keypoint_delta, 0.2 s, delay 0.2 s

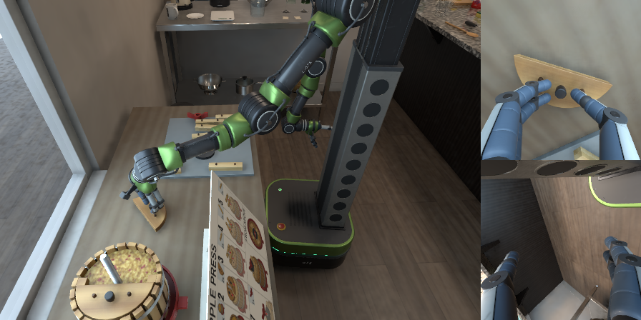R 467 1015 1321, 76 64 8, -65 75 12, 126, tips 0 -75 146, 12 74 147, -12 74 147. L -301 783 654, 0 100 0, -79 0 62, 29, tips 0 24 145, 12 -23 147, -12 -22 147. Base. Camera 1604, 0 67 75, 100 0 0

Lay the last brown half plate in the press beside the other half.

R500500500t500500500i500500500m500500500 L500504500508501495493501506t500495500i500505500m500505500 B500500500
